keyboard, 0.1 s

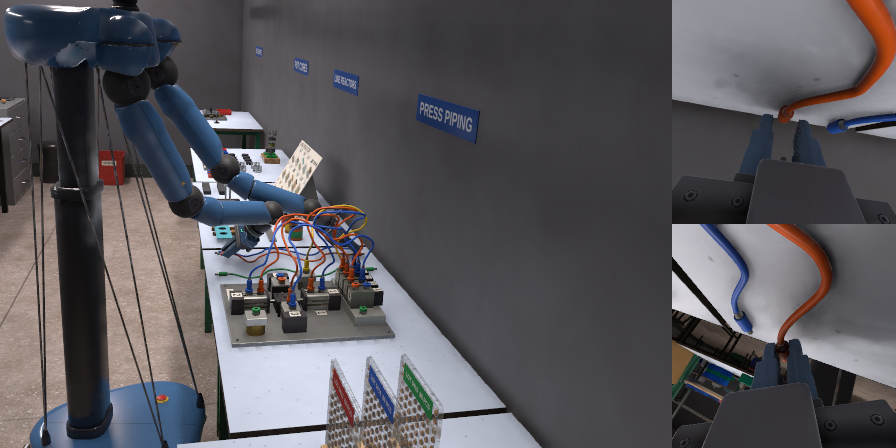R -317 724 1994, -66 71 23, 24 50 -83, 12. L 119 730 2125, 74 64 21, -27 0 96, 24. Base. Camera 1559, 2 29 96, 100 -7 0

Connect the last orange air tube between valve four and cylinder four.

R> x12 L> d2 f3
